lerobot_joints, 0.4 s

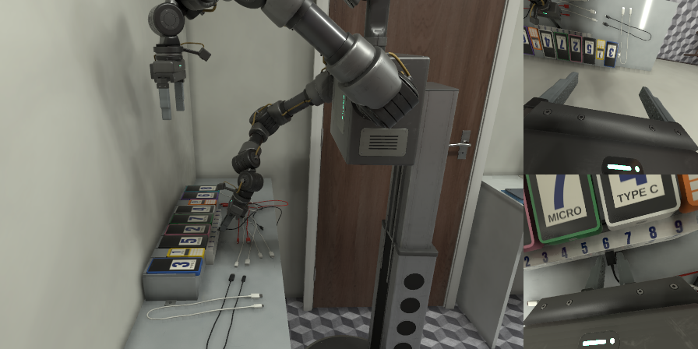R joints 59 25 -105 95 -38 -55 -45, 515 -144 842, 50 3 -86, 7 -100 0, 22. L joints 133 12 -126 80 -74 45 151, 571 183 1339, 0 0 -100, 0 100 0, 110. Torso joints 896. Base. Camera 299 1087 1502, 5 -94 -34, -100 -6 0
{"right_j1.pos": 59.0, "right_j2.pos": 25.0, "right_j3.pos": -105.5, "right_j4.pos": 94.5, "right_j5.pos": -38.5, "right_j6.pos": -54.7, "right_j7.pos": -44.7, "right_grip.pos": 20, "left_j1.pos": 133.2, "left_j2.pos": 12.5, "left_j3.pos": -126.0, "left_j4.pos": 80.4, "left_j5.pos": -74.1, "left_j6.pos": 45.4, "left_j7.pos": 150.6, "left_grip.pos": 100, "t1.pos": 896.4, "forward.pos": 0.0, "left.pos": 0.0, "turn_left.pos": 0.0}

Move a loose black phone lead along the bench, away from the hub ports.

{"right_j1.pos": 61.3, "right_j2.pos": 28.1, "right_j3.pos": -104.0, "right_j4.pos": 103.3, "right_j5.pos": -44.9, "right_j6.pos": -55.4, "right_j7.pos": -43.4, "right_grip.pos": 20, "left_j1.pos": 133.3, "left_j2.pos": 12.5, "left_j3.pos": -125.9, "left_j4.pos": 80.6, "left_j5.pos": -74.1, "left_j6.pos": 45.3, "left_j7.pos": 150.8, "left_grip.pos": 100, "t1.pos": 896.4, "forward.pos": 0.1, "left.pos": 0.0, "turn_left.pos": 0.0}
